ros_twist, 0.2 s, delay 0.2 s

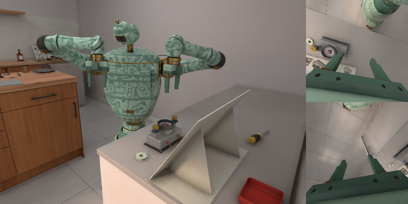R 390 -121 209, 24 1 -97, -7 100 -1, 65. L 406 267 213, 0 -1 -100, -85 53 -1, 80. Base. Camera 1313 250 447, -94 -8 -32, -9 100 2

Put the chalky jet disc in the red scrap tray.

right_twist: {linear: {x: 0.000, y: 0.000, z: 0.000}, angular: {x: 0.00, y: 0.00, z: 0.00}}
right_gripper: {position: 0.065}
left_twist: {linear: {x: 0.000, y: 0.000, z: 0.000}, angular: {x: 0.00, y: -0.01, z: 0.01}}
left_gripper: {position: 0.080}
cmd_vel: {linear: {x: 0.036, y: -0.072}, angular: {z: 0.14}}
